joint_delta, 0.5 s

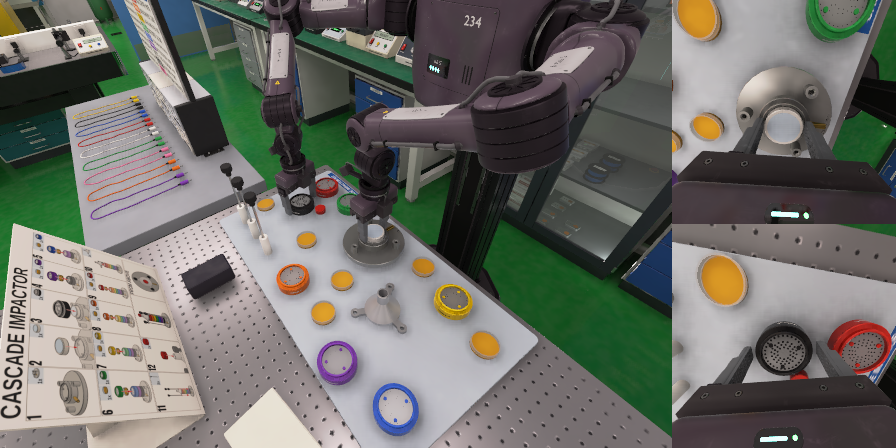R joints 94 45 -124 103 -59 -4 41, 438 -227 33, 0 0 -100, -97 -25 0, 91. L joints 90 16 -112 108 -69 -7 96, 364 24 67, 0 0 -100, -100 -8 0, 58. Torso joints 763. Base. Camera 728 465 652, -36 -62 -70, -82 56 -7

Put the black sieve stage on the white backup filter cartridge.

R495499500496505497497476 L498500499498502499498509 B500500500
